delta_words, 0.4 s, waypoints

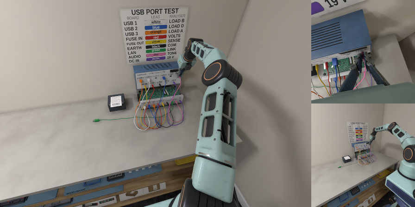R 172 481 850, -12 88 46, 97 1 25, 9. Base. Camera 1555, 0 67 75, 100 0 0

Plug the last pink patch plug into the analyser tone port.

R left 3 up 1 away 10 tipaway 2 tipleft 1 close 9 B500500500
